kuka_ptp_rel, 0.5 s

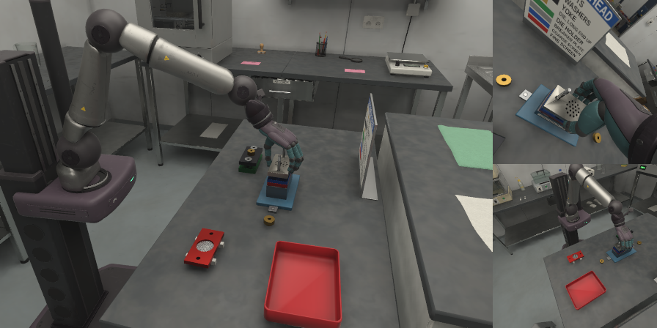R joints -5 24 1 89 -13 31 20, 636 52 93, -1 0 -100, 100 -9 -1, 50, tips 15 14 125, 21 79 125, 4 79 126, -12 78 121, -27 75 109. Torso joints 554. Base. Camera 647 -813 573, -11 87 -49, 99 13 1

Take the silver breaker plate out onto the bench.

PTP_REL {A1 0.74, A2 -3.72, A3 1.09, A4 -6.24, A5 1.93, A6 9.83, A7 -2.67}
GRIP(34.8)
